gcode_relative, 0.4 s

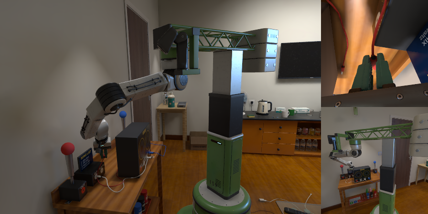R 650 -291 875, -13 -37 -92, 94 -33 0, 12. Base. Camera 940 788 1376, -54 -82 -20, -83 55 -3

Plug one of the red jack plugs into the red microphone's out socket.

G91 G1 X29.4 Y83.8 Z-5.2 A-0.3 B0.4 C24.7 S0.4
